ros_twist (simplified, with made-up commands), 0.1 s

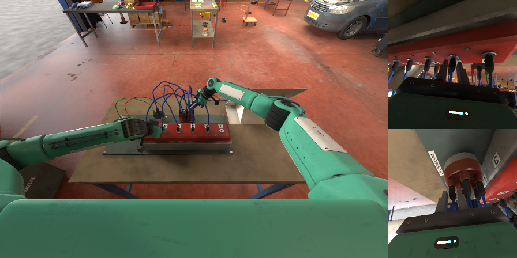R 747 18 132, -1 65 -76, -100 -1 0, 22. L 549 169 156, 57 -32 -76, 49 87 0, 22. Base. Head 0 53. Camera 131 1 710, 60 0 -80, 0 -100 0

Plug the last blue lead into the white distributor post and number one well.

right_twist: {linear: {x: 0.004, y: -0.045, z: 0.055}, angular: {x: 0.00, y: 0.00, z: 0.00}}
right_gripper: {position: 0.022}
left_twist: {linear: {x: -0.039, y: 0.024, z: 0.053}, angular: {x: 0.00, y: 0.00, z: 0.00}}
left_gripper: {position: 0.029}
cmd_vel: {linear: {x: 0.000, y: 0.000}, angular: {z: 0.00}}
head: {pan: 0.00, tilt: 0.00}
